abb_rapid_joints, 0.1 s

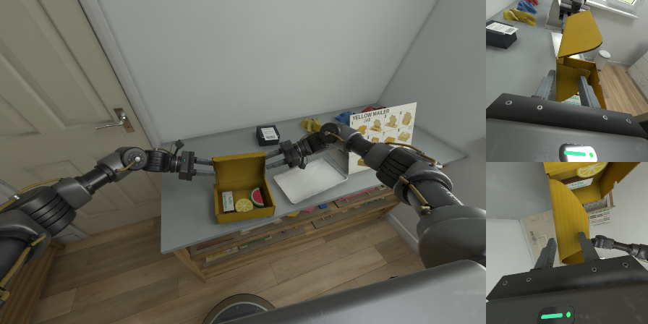R joints 62 42 -68 66 -56 45 28, 595 -210 1002, 3 94 -35, -100 3 1, 44. L joints 65 26 -76 70 -40 34 44, 601 16 1005, -4 -94 -34, -100 4 1, 44. Torso joints 822. Base. Head -11 46. Camera 128 -16 1519, 68 -13 -72, -19 -98 0
T_ROB_R: MoveAbsJ [61.5,42.3,-67.6,66.3,-56.0,45.2,28.3], vmax, fine, tool0;
T_ROB_R: g_MoveTo 43.7;
T_ROB_L: MoveAbsJ [64.6,25.6,-76.0,69.9,-39.9,34.0,43.8], vmax, fine, tool0;
T_ROB_L: g_MoveTo 44.3;
Set_torso [821.9];
Set_base [0.0,0.0,0.0];
Set_head [-11.2,46.2];

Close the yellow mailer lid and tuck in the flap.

T_ROB_R: MoveAbsJ [60.5,40.6,-66.1,67.6,-54.8,42.6,30.1], vmax, fine, tool0;
T_ROB_R: g_MoveTo 30.5;
T_ROB_L: MoveAbsJ [64.6,23.1,-75.9,68.7,-39.6,32.6,44.4], vmax, fine, tool0;
T_ROB_L: g_MoveTo 30.8;
